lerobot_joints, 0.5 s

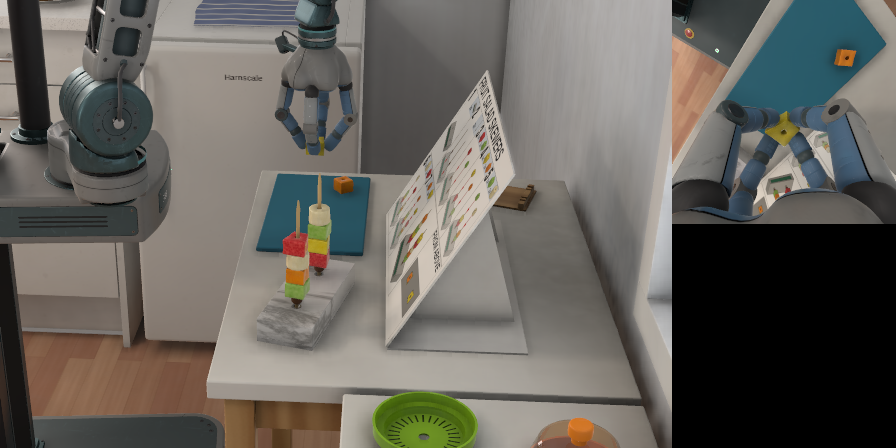R joints 73 -96 7 110 0 63 36, 422 -23 151, 1 1 -100, 98 -21 0, 22, tips 0 -20 157, 22 0 157, 0 20 157, -22 0 157. Torso joints 542. Base. Camera 337 -1705 810, 6 90 -43, 100 -6 2
{"j1.pos": 72.5, "j2.pos": -95.7, "j3.pos": 6.7, "j4.pos": 110.2, "j5.pos": -0.4, "j6.pos": 62.7, "j7.pos": 35.7, "grip.pos": 13, "thumb_x.pos": 0.0, "thumb_y.pos": -20.3, "thumb_z.pos": 157.2, "index_x.pos": 22.3, "index_y.pos": 0.0, "index_z.pos": 157.1, "middle_x.pos": 0.0, "middle_y.pos": 20.2, "middle_z.pos": 157.4, "ring_x.pos": -21.9, "ring_y.pos": 0.0, "ring_z.pos": 157.3, "t1.pos": 542.1, "forward.pos": 0.0, "left.pos": 0.0, "turn_left.pos": 0.0}

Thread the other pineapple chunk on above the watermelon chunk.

{"j1.pos": 79.3, "j2.pos": -83.7, "j3.pos": 0.5, "j4.pos": 106.4, "j5.pos": 1.2, "j6.pos": 73.3, "j7.pos": 18.2, "grip.pos": 4, "thumb_x.pos": 0.0, "thumb_y.pos": -15.0, "thumb_z.pos": 154.8, "index_x.pos": 15.3, "index_y.pos": 0.0, "index_z.pos": 154.2, "middle_x.pos": 0.0, "middle_y.pos": 12.3, "middle_z.pos": 153.8, "ring_x.pos": -14.0, "ring_y.pos": 0.0, "ring_z.pos": 153.5, "t1.pos": 542.1, "forward.pos": 0.0, "left.pos": 0.0, "turn_left.pos": 0.0}
